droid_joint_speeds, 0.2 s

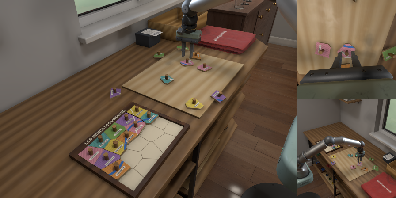R joints 27 50 17 68 -15 65 -108, 660 -193 66, 0 1 -100, 99 15 0, 29. Torso joints 406. Camera 175 722 555, 51 -62 -60, -79 -61 -4

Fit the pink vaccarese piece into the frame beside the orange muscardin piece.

[0.00, 0.05, -0.02, -0.04, -0.02, -0.02, -0.02, 0.74, 0.000]
